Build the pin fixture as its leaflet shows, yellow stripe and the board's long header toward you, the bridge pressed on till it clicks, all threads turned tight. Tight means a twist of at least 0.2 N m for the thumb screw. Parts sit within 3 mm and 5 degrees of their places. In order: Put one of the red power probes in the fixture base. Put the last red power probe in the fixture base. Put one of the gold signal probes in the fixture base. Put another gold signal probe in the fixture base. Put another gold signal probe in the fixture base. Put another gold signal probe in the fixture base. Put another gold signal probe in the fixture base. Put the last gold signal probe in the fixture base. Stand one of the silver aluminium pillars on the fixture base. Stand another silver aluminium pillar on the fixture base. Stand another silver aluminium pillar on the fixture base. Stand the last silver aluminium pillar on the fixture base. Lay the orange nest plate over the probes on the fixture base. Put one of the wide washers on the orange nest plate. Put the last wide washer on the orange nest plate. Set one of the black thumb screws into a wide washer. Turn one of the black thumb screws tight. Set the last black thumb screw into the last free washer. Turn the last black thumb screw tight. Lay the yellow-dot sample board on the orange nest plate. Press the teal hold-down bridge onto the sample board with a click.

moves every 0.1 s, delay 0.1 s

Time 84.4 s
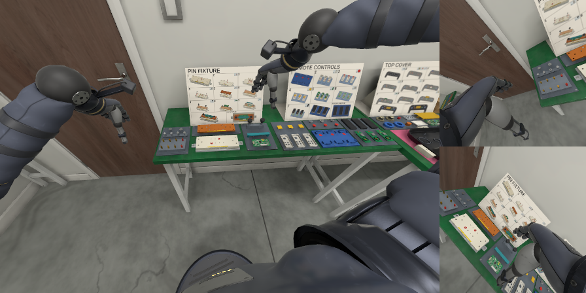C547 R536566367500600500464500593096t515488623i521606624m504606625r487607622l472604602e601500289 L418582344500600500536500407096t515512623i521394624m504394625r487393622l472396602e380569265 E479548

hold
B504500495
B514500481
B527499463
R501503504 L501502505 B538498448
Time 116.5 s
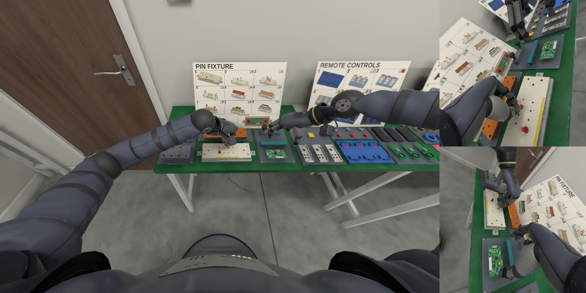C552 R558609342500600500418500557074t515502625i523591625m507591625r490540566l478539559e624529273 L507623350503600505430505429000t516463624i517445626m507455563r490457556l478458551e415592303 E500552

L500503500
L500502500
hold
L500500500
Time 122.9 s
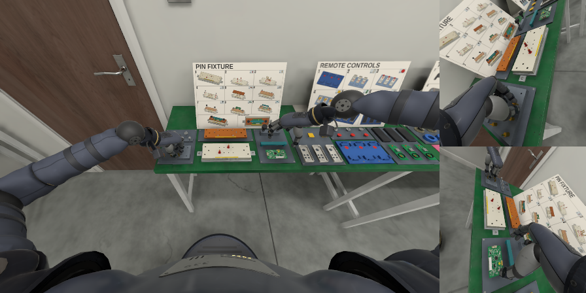C552 R558609342500600500418500557074t515502625i523591625m507591625r490540566l478539559e624529273 L453628339500600500430500428000t515463625i516443626m506456574r490460566l479461560e374582273 E500552

Lt501489496i502510496r500500497l501500497
Lm500500497r500500497l501500497
Lm500500497r500500497l501500497
Lm500500497r500500497
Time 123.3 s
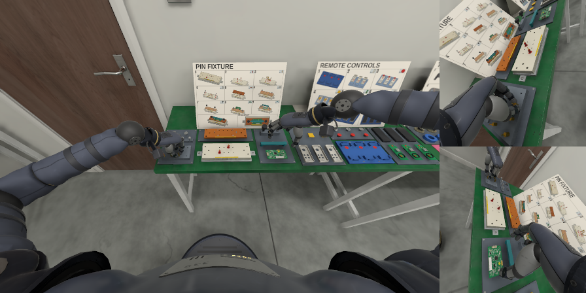C552 R558609342500600500418500557074t515502625i523591625m507591625r490540566l478539559e624529273 L453628339500600500430500428000t515462624i516444626m506456571r490460563l479461557e374582273 E500552

Li501511496m500500497r500500497l500500498
L500499500
L500495500m500500497r500499497l500500498
L500490500
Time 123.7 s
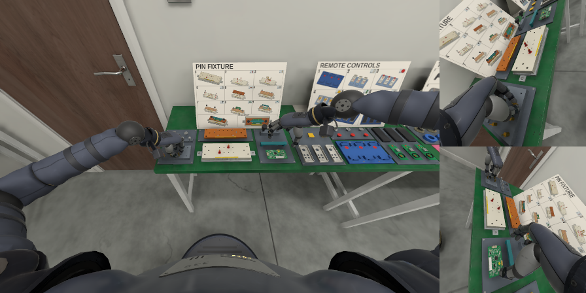C552 R558609342500600500418500557074t515502625i523591625m507591625r490540566l478539559e624529273 L453628339500600500430500428000t515462624i516444626m506456568r490460560l479461554e374582273 E500552

L500481500m500500497r500499498l500499498
L503474500
L511475500m500499497r500499499l500499499e503492512
L520481501
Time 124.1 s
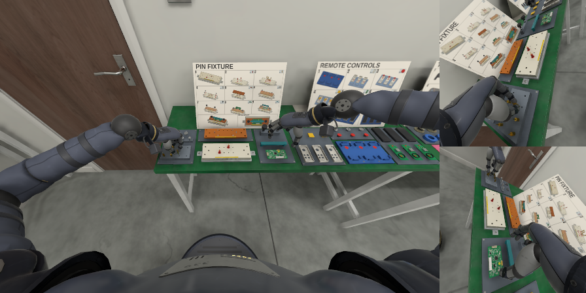C552 R558609342500600500418500557074t515502625i523591625m507591625r490540566l478539559e624529273 L454619339500600500430500428000t515462624i516444625m506456565r490459557l479460552e374579276 E500552

L532489502
L542496503r499499499l500499499
L549499504
L552500504
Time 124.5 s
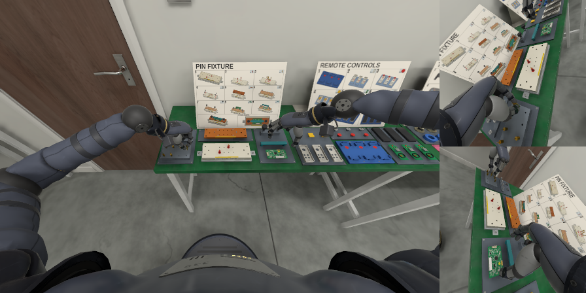C552 R558609342500600500418500557074t515502625i523591625m507591625r490540566l478539559e624529273 L469615340500600499430500428000t515462624i516444625m506455563r490458556l478459551e385583288 E500552

L553500503
L553500503
L552499503
L551500503
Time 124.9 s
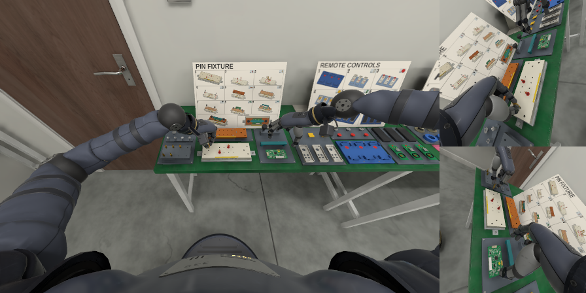C552 R558609342500600500418500557074t515502625i523591625m507591625r490540566l478539559e624529273 L495615342500600499430499428000t515462624i516444625m506455563r490458556l478459551e404587300 E500552

L545501503
L537503502e532500513
L524509501
L513514501
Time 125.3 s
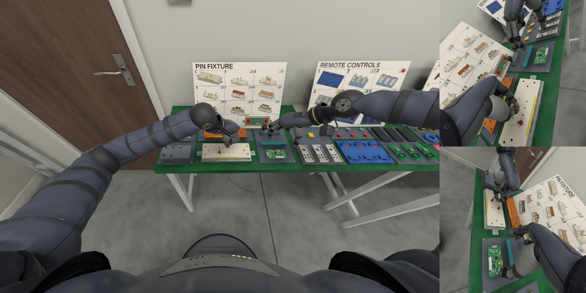C552 R558609342500600500418500557074t515502625i523591625m507591625r490540566l478539559e623529273 L510616343500600499430499428000t515462624i516444625m506455563r490458556l478459551e418588306 E500552

L505514500
L501509500
L500506500
hold
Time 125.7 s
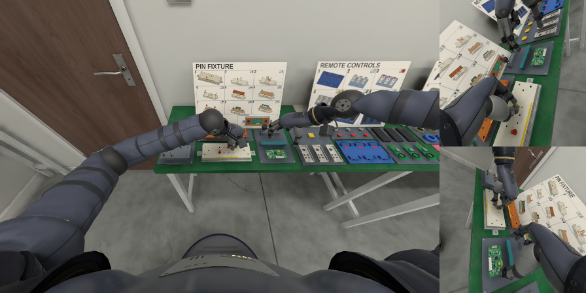C552 R558609342500600500418500557074t515502625i523591625m507591625r490540566l478539559e624529273 L513621343500600500430500428000t515462624i516444625m506455563r490458556l478459551e419591305 E500552

L500501500
hold
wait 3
L499503499
L499505499
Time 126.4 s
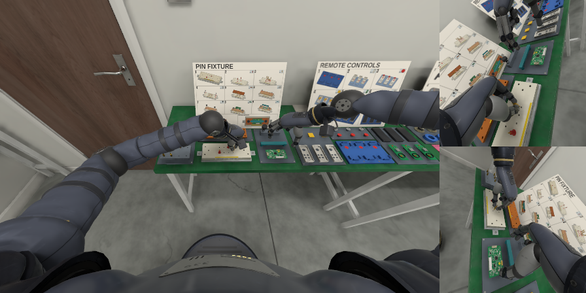C552 R558609342500600500418500557074t515502625i523591625m507591625r490540566l478539559e624529273 L513622343500600500430500428000t515462624i516444625m506455563r490458556l478459551e419591305 E500552

L500505500
L500504500
L500504500
L500503500
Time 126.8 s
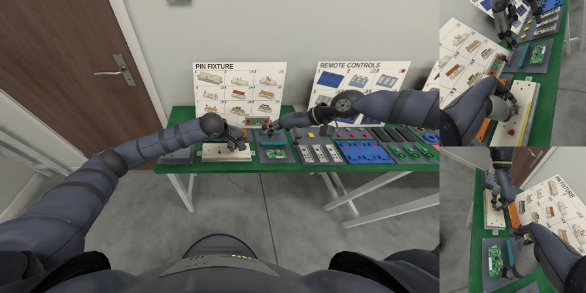C552 R558609342500600500418500557074t515502625i523591625m507591625r490540566l478539559e624529273 L513624343500600500430500428000t515462624i516444625m506455563r490458556l478459551e419592304 E500552

L500502500
hold
hold
hold
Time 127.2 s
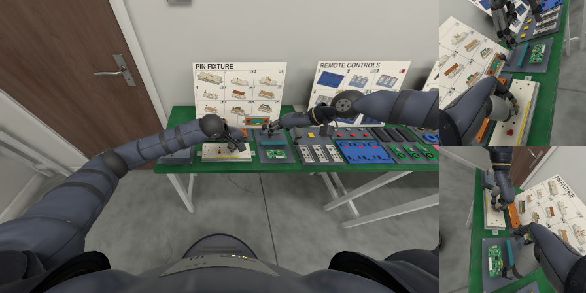C552 R558609342500600500418500557074t515502625i523591625m507591625r490540566l478539559e624529273 L513625343500600500430500428000t515462624i516444625m506455563r490458556l478459551e419592304 E500552

L500502500
L500505500
L499506500
L499505500
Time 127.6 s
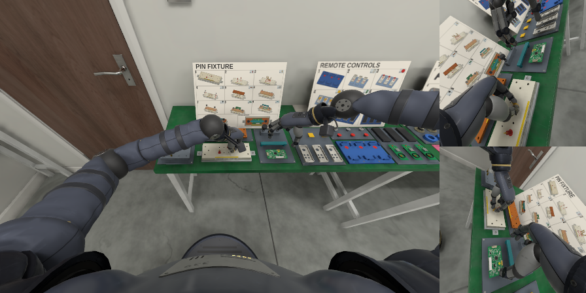C552 R558609342500600500418500557074t515502625i523591625m507591625r490540566l478539559e624529273 L513626343500600500430500428000t515462624i516444625m506455563r490458556l478459551e419593304 E500552

L500503500
Lt501493498i501508498r500499500
Lt500497499i500502499
L500501500t500501500i500499500r500501500
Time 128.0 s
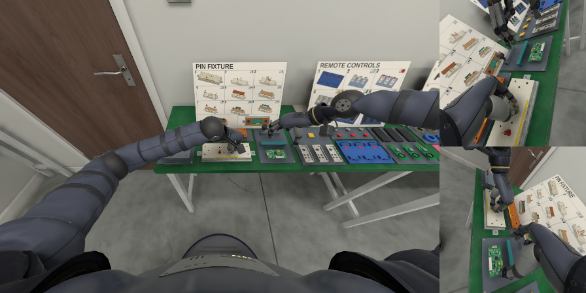C552 R558609342500600500418500557074t515502625i523591625m507591625r490540566l478539559e624529273 L513627343500600500430500428000t515462624i516444626m506455563r490458556l478459551e419593304 E500552

Lt500502500i500498500r500501500
Lt500503500i499497500
Lt500503500i499496500
hold
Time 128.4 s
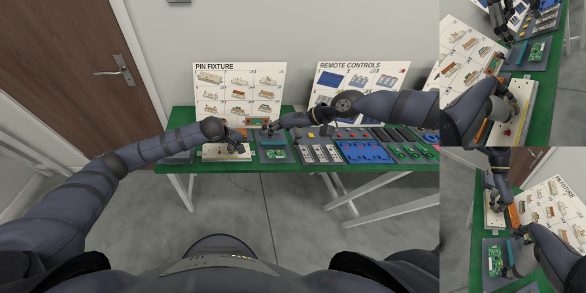C552 R558609342500600500418500557074t515502625i523591625m507591625r490540566l478539559e624529273 L513627343500600500430500428002t515465624i516442625m506455563r490458556l478459551e419593304 E500552

Li499496500
L500499500
L500495500
L499489500i500499500m500500501r500500501l500500501
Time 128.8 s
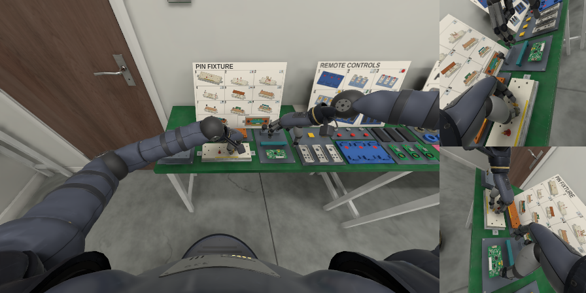C552 R558609342500600500418500557074t515502625i523591625m507591625r490540566l478539559e624529273 L513627343500600500430500428005t515467624i515438625m506455563r490458556l478459551e419593304 E500552

L497481500t500501500i500501500m500501505r500500503l500501503
L493477501m500501504r500501504
L482482502m500501507r500501507l501502505
L470490504t500502500i500499500l501500503
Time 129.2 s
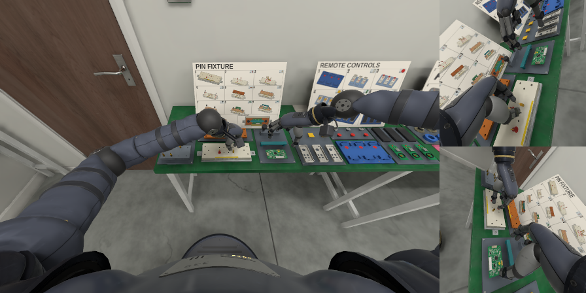C552 R558609342500600500418500557074t515502625i523591625m507591625r490540566l478539559e623529273 L509619343500600500430500428005t515467624i515438625m506456568r490459561l478460554e416590305 E500552

L458497505i500499500m500499504r500500504l500500503
L451499505m500500502r500500502l500500502e458492483
L447500506m500500502r500500502
L446499507m500500502l501500501
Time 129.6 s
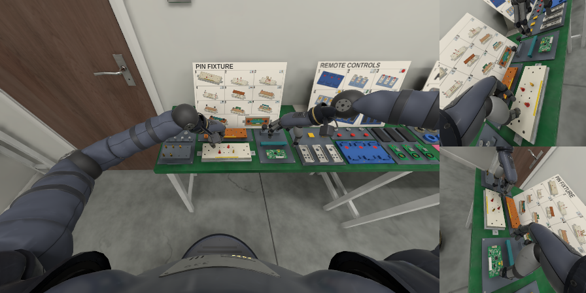C552 R558609342500600500418500557074t515502625i523591625m507591625r490540566l478539559e624529273 L489618346500600500430500428008t515469624i515437626m506456572r490460565l478460558e399587298 E500552

L446500506m500500502l501500501
L446500506
L450501506
L456500506l500501501
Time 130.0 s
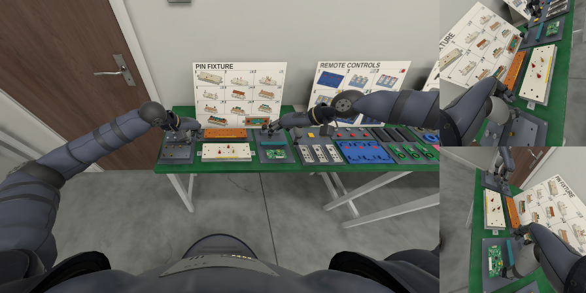C552 R558609342500600500418500557074t515502625i523591625m507591625r490540566l478539559e624529273 L466618349500600500430500428007t515469624i515437626m507456574r490460566l479460559e384583287 E500552

L465502504
L474505503
L484507502
L493507501
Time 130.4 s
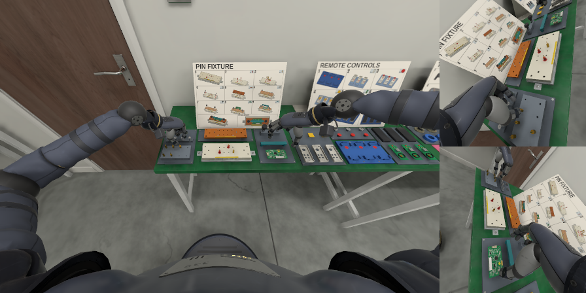C552 R558609342500600500418500557074t515502625i523591625m507591625r490540566l478539559e624529273 L454619350500600500430500428007t515469624i515437626m507456574r490460566l479461560e378580280 E500552

L498506500
L500504500
hold
L500500500
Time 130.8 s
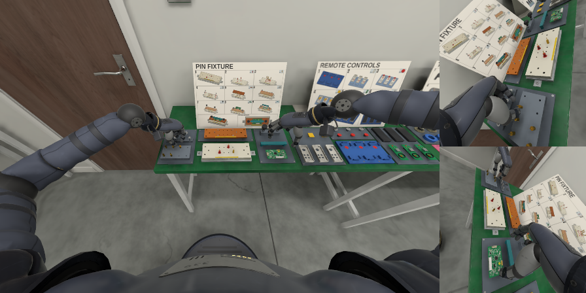C552 R558609342500600500418500557074t515502625i523591625m507591625r490540566l478539559e624529273 L454621350500600500430500428007t515469624i515437626m507456574r490460566l479461560e378581280 E500552

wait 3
L500503501
L499507501
L499511501
L500513500
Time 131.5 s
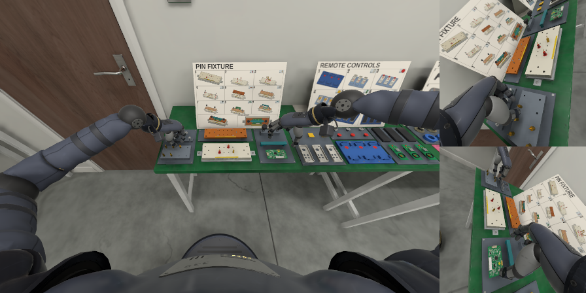C552 R558609342500600500418500557074t515502625i523591625m507591625r490540566l478539559e624529273 L453625351500600500430500428007t515469624i515437626m507456574r490460566l479461560e378582280 E500552

L501512500
L500509500
L500505500
hold
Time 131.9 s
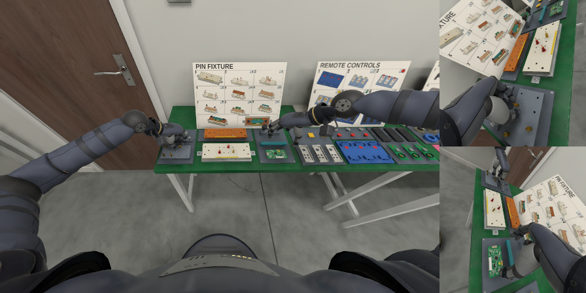C552 R558609342500600500418500557074t515502625i523591625m507591625r490540566l478539559e624529273 L453628351500600500430500428007t515469624i515437626m507456574r490460566l479461560e378583279 E500552

hold
Lt500496500i500504500
Lt500495500i500505500
Li500505500
Lt501495500i501506500
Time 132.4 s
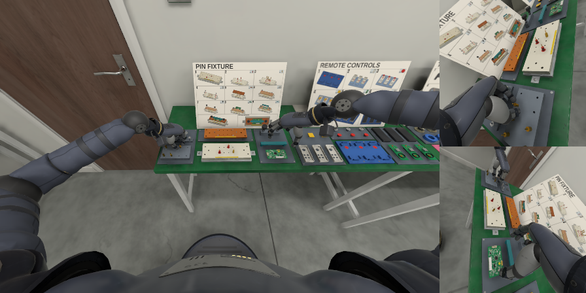C552 R558609342500600500418500557074t515502625i523591625m507591625r490540566l478539559e624529273 L453628351500600500430500428002t515465624i516441626m507456574r490460566l479461560e378584279 E500552

Lt500496500i501506500
Lt500498500i500503500
Lt501496499i501505498r500500499
Lt501492497i501509496m500500497r500500497l501499498
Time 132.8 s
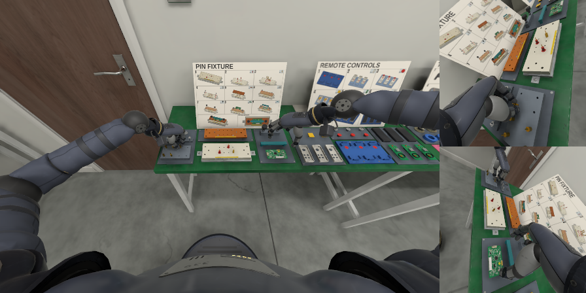C552 R558609342500600500418500557074t515502625i523591625m507591625r490540566l478539559e624529273 L453628351500600500430500428000t515464625i516444626m507456574r490460566l479461560e378584279 E500552

Lt501490496i502510496
Lt501489496i502511496m500500497r500500497l501500497
Lm500500497r500500497l500500497
Lm500500497
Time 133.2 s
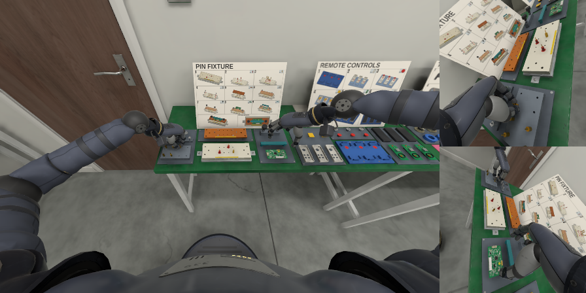C552 R558609342500600500418500557074t515502625i523591625m507591625r490540566l478539559e624529273 L453628351500600500430500428000t515463624i516445625m507456571r490460563l479461557e378584279 E500552

Lm500500497r500500497l500500498
Lm500500497r500500497l501499498
L500496500
L500490500m500500497r500499497l500499498
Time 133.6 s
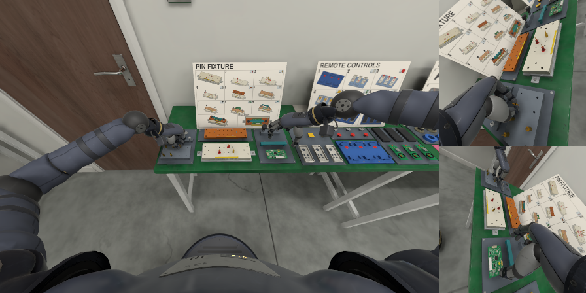C552 R558609342500600500418500557074t515502625i523591625m507591625r490540566l478539559e624529273 L453628351500600500430500428000t515463624i516445625m507456567r490460559l479460554e378583279 E500552

L500482500
L501476499e498488505
L508475499m500499498r500499499l500499499
L517479498
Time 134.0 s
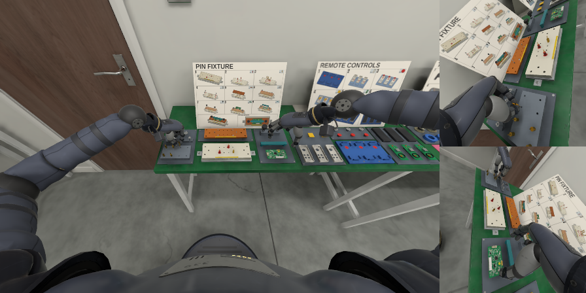C552 R558609342500600500418500557074t515502625i523591625m507591625r490540566l478539559e624529273 L454620350500600500430500428000t515463624i516445625m507456564r490459557l479459552e378580281 E500552

L529487496
L539495494r499499499
L546499494
L549500493
